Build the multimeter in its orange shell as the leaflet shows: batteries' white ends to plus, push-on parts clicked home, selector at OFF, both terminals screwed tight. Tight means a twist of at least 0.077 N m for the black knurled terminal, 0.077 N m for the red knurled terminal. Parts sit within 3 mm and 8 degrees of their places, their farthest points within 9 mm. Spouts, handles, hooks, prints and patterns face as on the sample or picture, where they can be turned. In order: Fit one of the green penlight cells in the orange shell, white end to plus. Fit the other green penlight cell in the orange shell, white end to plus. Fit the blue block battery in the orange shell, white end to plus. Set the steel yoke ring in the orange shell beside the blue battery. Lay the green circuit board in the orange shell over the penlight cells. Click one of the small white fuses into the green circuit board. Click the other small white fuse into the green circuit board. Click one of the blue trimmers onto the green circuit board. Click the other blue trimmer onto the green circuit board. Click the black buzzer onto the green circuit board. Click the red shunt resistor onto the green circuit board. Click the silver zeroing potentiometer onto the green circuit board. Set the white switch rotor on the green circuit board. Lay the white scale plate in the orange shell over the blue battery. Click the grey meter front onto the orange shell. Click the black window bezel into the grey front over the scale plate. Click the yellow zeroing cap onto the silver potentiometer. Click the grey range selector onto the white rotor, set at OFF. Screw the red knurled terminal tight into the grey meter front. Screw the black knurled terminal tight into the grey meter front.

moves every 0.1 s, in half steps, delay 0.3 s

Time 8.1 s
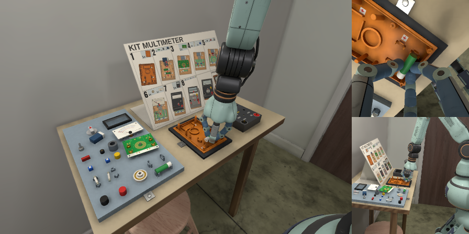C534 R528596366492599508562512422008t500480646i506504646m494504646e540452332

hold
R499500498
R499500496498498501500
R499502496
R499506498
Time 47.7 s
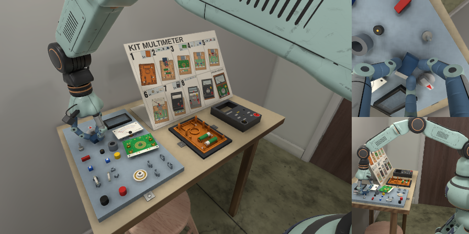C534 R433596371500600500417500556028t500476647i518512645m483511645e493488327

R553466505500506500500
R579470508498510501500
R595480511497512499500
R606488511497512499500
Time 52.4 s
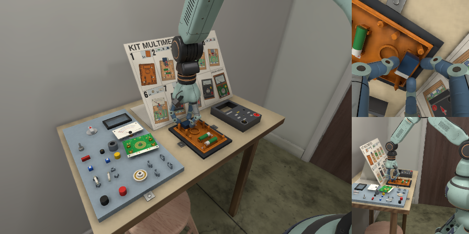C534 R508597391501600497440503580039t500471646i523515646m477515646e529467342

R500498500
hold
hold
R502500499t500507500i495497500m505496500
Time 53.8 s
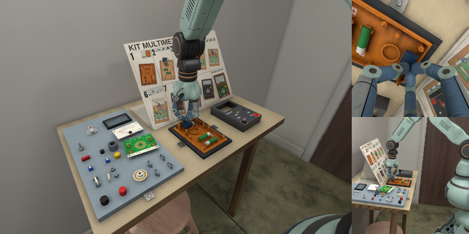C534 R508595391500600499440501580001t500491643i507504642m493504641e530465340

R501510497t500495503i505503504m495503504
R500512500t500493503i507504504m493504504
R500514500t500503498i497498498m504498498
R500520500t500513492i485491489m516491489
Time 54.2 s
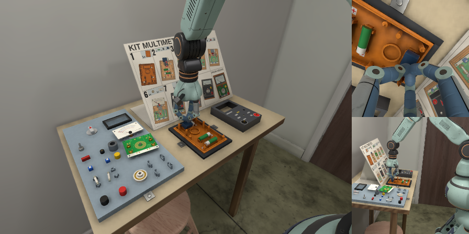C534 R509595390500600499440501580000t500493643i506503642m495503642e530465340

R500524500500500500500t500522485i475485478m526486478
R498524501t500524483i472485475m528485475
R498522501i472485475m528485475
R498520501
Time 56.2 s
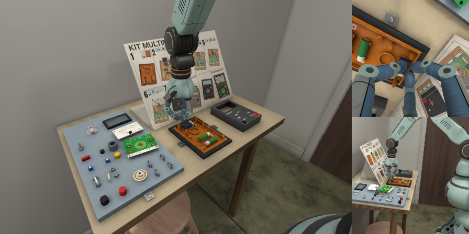C534 R501590386500600500442500582018t500481645i514507644m486507644e528462337

R403498448498508501500m500501500
R403496450498508501500
R405496449501508502500t500501500m501500500
R408496450501508502500i499500500
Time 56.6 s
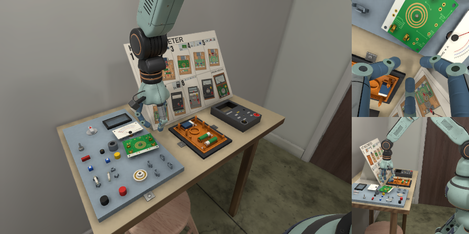C534 R480589375501600500447500585038t500473647i524513647m476513646e518462330

R416500456498506501500
R434506464498506501500
R450510473
R471512485501502502500
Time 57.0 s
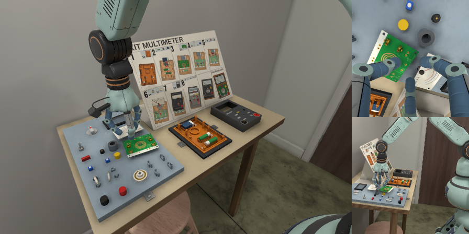C534 R460588364501600500453500588037t500474647i523513647m477513646e508464324

R485510493
hold
R500502500
hold
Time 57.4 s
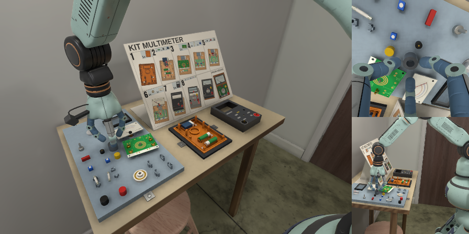C534 R450591359500600500455500589036t500474647i523513647m477513646e502468322

hold
R500508500
R502516499
R502520499
R500518500
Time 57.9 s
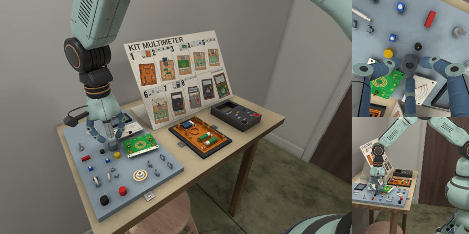C534 R450591359500600500455500589036t500474647i522513647m477513646e501469322

R500512500
R500508500
hold
hold
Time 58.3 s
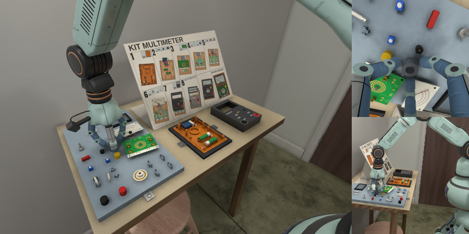C534 R450595359500600500455500589036t500474647i522513647m477513646e500471323

hold
Rt500505500i495498500m504498500
hold
Rt500505500i495497500
Rt500505500i495497500m504498500
Rt500505500i495497500m504498500
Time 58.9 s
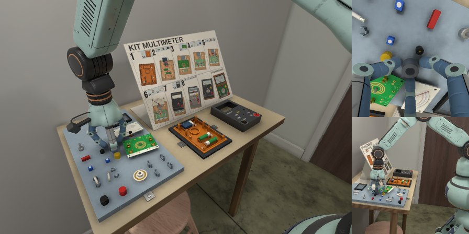C534 R450596359500600500455500589035t500475647i522512647m478513646e500471323

Rt500500499i499499500
Rt500503498i495497497m503498498
Rt500507496i490494494m508495495
Rt500512495i485492492m513493493
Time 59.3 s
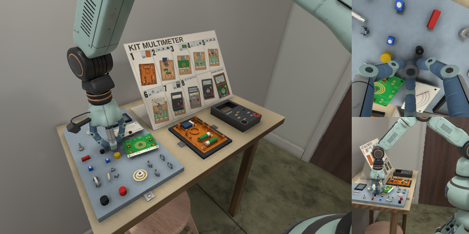C534 R450596359500600500455500589025t500481647i517510648m481511647e500471323

hold
hold
Rm512493494
hold
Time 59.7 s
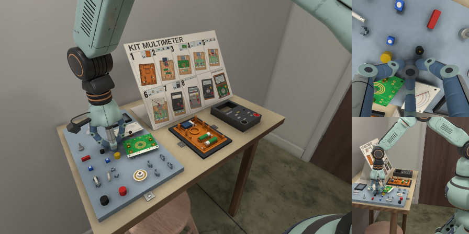C534 R450596359500600500455500589022t500481646i516509646m482510646e500471323

hold
R501486502
R507470502
R529458509500498500500
R554452519500494500500
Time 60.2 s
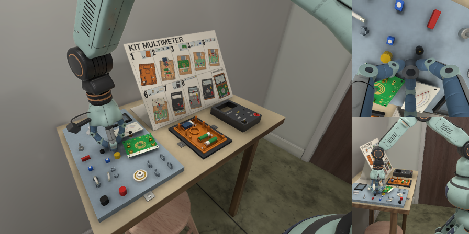C534 R450596359500600500455500589022t500482646i516509646m483510646e500471323

R580466529500494500500
R598488535500494500500
R603500538497492499500
R603502538499492498500
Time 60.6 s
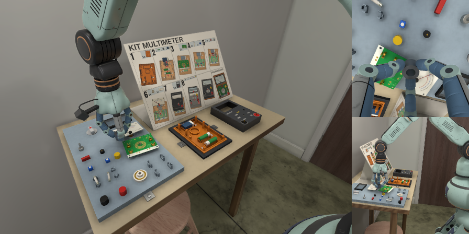C534 R458586362499600500452499588022t500482646i516509646m483510646e505464322

R600502536500494500500
R604502535500494500500
R605502537499494498500
R605504537499492498500
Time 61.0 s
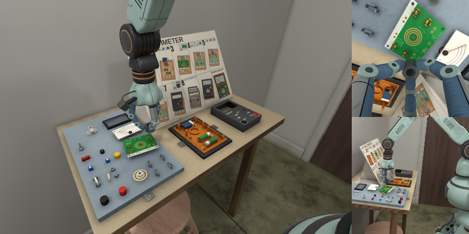C534 R480586370499600499448500585022t500482646i516509646m483510646e517458326

R596510536500492500500
R585518529500494500500
R562530520
R536538512501496497500
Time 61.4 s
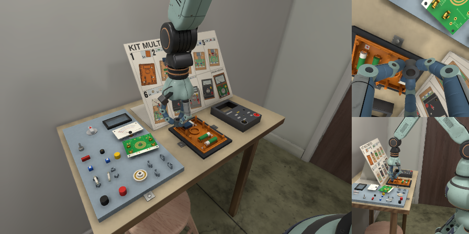C534 R503587378499600499443500582022t500482646i516509646m483510646e527456331

R519534506
R506522504
R503512501500500500500
R500504500
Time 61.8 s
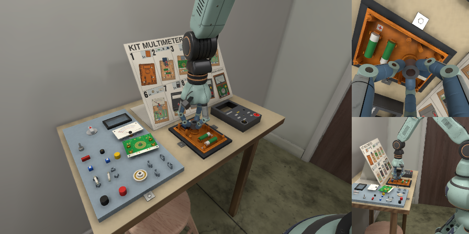C534 R515594382499600499440500580022t500482646i516509646m483510646e533459336

hold
hold
hold
R498502501503500501500
R498504501
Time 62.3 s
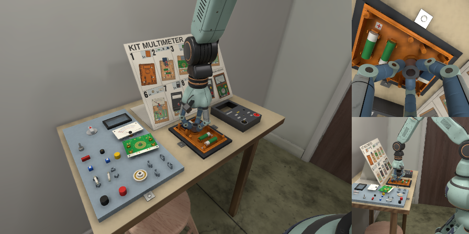C534 R515596382499600499440501580022t500482646i516509646m483510646e533461338

R500508500
R500510500
R500512500
R500510500
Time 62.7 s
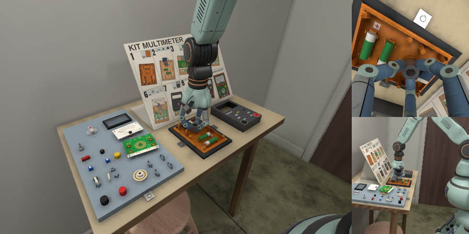C534 R515597382499600500440499580022t500482646i516509646m483510646e533461338

R500506500
hold
Rm513492494
hold
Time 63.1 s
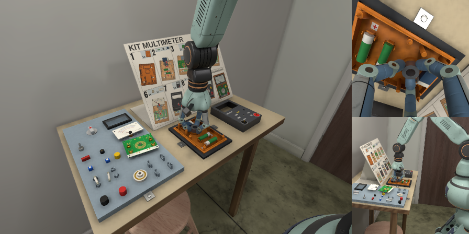C534 R515599382499600500440499580022t500482646i516509646m482510646e532462339

R500500500
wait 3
Rt500508497i488494495m511493495
Rt500503499i495497498m505497498
R500502500t500499500i501500500m499500500
Rt500498500i503501500m498502500
Rt500497500i503502500m497502500
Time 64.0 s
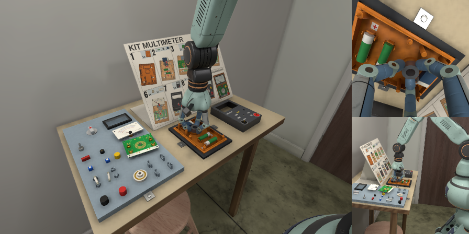C534 R515599382499600500440499580022t500481646i516509646m482510646e532462339

hold
Ri502502500
Rt500499500i502502500m500500501
Rt500499500
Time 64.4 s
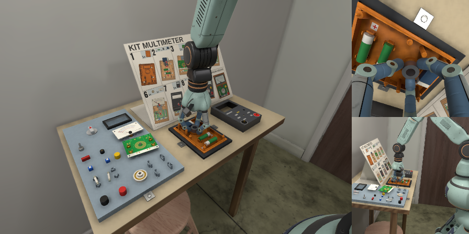C534 R515599382499600500440499580028t500478646i518510646m480511646e532462339

R500498500
R500496500t500499500i501500500
R500492500
R500486500t500499500m499500500
R495472498
R487458494
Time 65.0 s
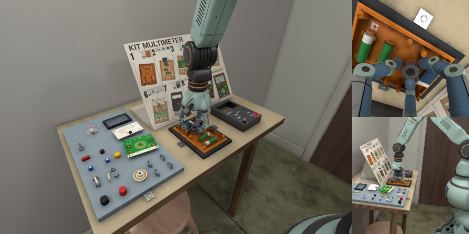C534 R515599382499600500440499580032t500476647i521512647m479512647e532462339

R484456491499500498500
R482464492
R485476493
R490486495
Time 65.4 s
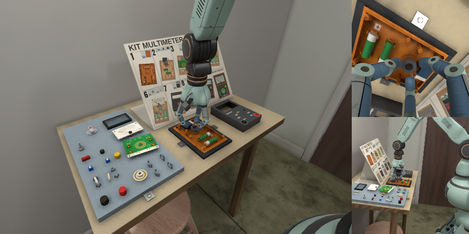C534 R513593382499600500440499580033t500476647i521512647m479512647e533458336

R495494498
hold
hold
hold
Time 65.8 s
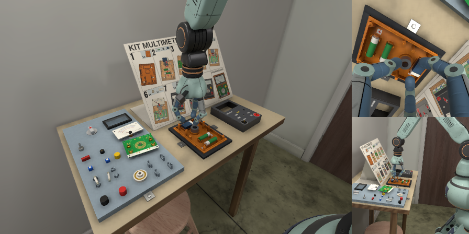C534 R510587380500600500440500580033t500476647i521512647m479512647e532455332

Rt500494502i505503502m495503502
Rt500477505i520511505m481512504
Rt500462504i537521504m464522503
Rt500455499i543525498m458525498
Rt500464495i533519495m467519495
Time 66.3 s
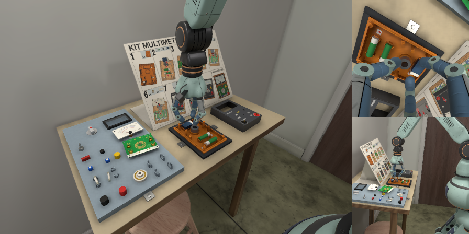C534 R510587380500600500440500580039t500472648i523513648m476513648e532455332

hold
Rt500491497
Rt500497499
hold
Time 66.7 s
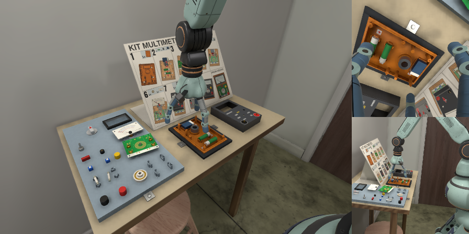C534 R510587380500600500440500580138t500423648i567538648m434539648e532455332

hold
R500496500t500503500i497499500m503498500
R497494499t500513500i490494500m511494500
R489492493
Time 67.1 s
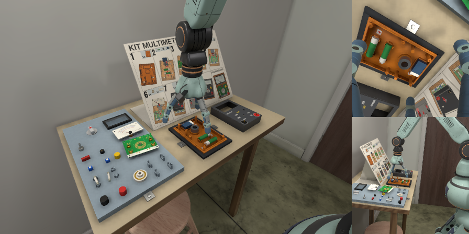C534 R510587380500600500440500580142t500418646i571541647m429541647e532455332

R480492490t500511500i491495499m510494500
R472496487t500507500i491495499m509494500
R464500483t500505500i491495500m510494500
R458504477t500505500i490494500m510494500
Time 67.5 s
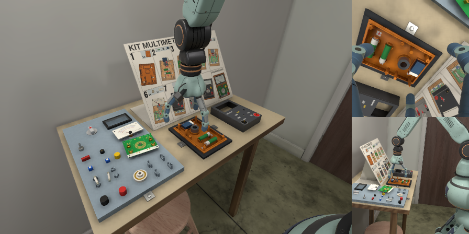C534 R509585379500600500440500580125t500430647i561535647m440535647e532454331

R453508474t500506500i489494500m510494500
R450510473t500507500i490494500m510494500
R449510476t500508500i490494500m510494499
R451510475t500508500i490494496m510494495
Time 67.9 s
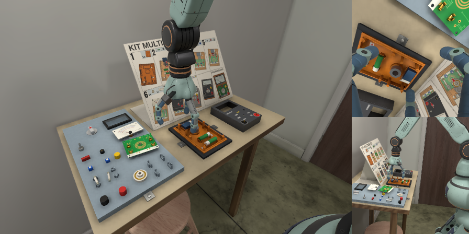C534 R500586375500600500440500580103t500437647i551529647m451528647e528454329

R451510475500502500500t500509500i490494493m510494491
R451510475t500509500i489494488m512493487
R451510475t500510497i489494489m510494490
R453510476t500512492i490495493m510495494
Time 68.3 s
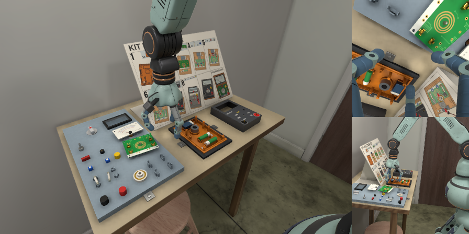C534 R490588369500600500440500580077t500447647i538522645m463521644e522456327

R458510479t500512489i491495497m509495498
R466508482t500512489i490494499m511494500
R471510483t500510493i489494500m510494500
R474512486t500508497i495497500m504497500
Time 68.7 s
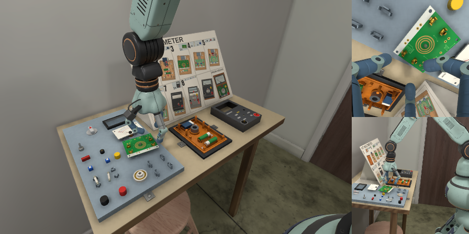C534 R479590364500600500441500581048t500461642i525515633m476514633e516458326

R477512489t500506499i495497500m503498500
R485510493t500505500
R490510495t500504500
R495508498t500507500
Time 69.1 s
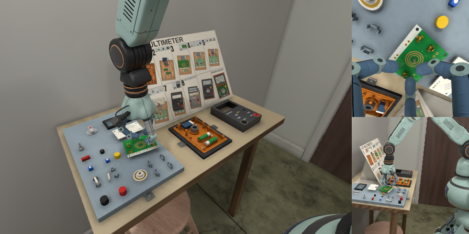C534 R473592361500600500441500581025t500473633i515509633m485508633e512460324

R497506499t500506500
Rt500506500
Rt500501499i498499499m502499499
Rt500504497i494496495m507496495
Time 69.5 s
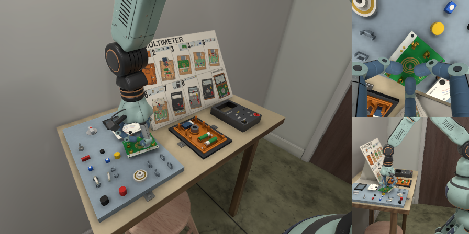C534 R471594360500600500441500581018t500480633i513508633m486508633e510462325

Rt500502500i501500500m501500500
Ri502501501m499501501
R500504500
R500508500m498501501
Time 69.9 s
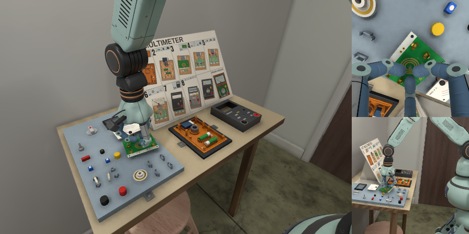C534 R471594360500600500441500581010t500484631i510506631m490506631e510462325

R500510500
R502510499
R502510499
R500510500
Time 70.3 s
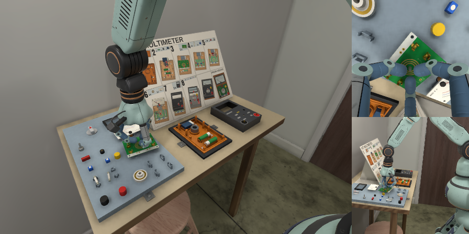C534 R471595360500600500441500581013t500485633i513507632m488507633e510463325

R500510500
R500508500
R500506500
R500498500
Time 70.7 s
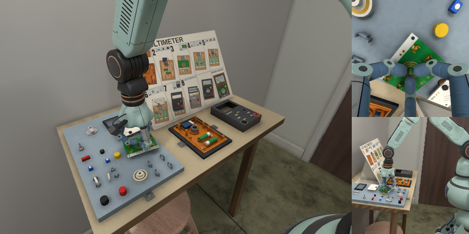C534 R471598360500600500441500581014t500485633i513507632m487507633e509464326

R500498500
hold
hold
hold
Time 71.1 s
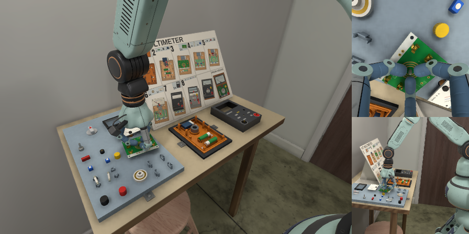C534 R471598360500600500441500581014t500485633i513507632m487507633e509465326

hold
Rt500505500i496498500m504498500
hold
Rt500505500i496498500m504497500
Rt500505500i496497500m505497500
Rt500505500i496497500
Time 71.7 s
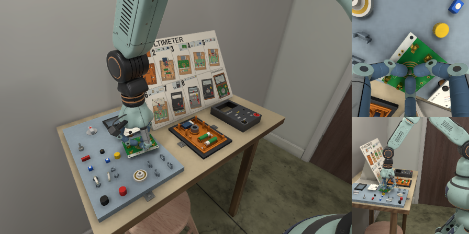C534 R471598360500600500441500581010t500487633i511507633m489507633e509465326

Rt500500499i496497500m501500500
Rt500502498i498499498m503498497
Rt500504496i495497494m506496494
Rt500505496i494497494m507496494
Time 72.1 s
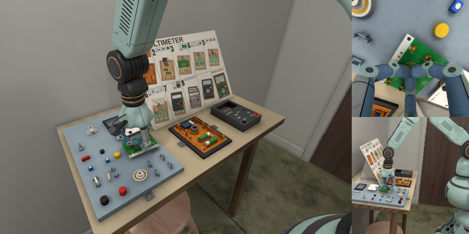C534 R471598360500600500441500581002t500492634i508505633m492505634e509465326

Rt500504497i495498496m506497496
Rt500503499i496498498m504498498
hold
Rm504497497
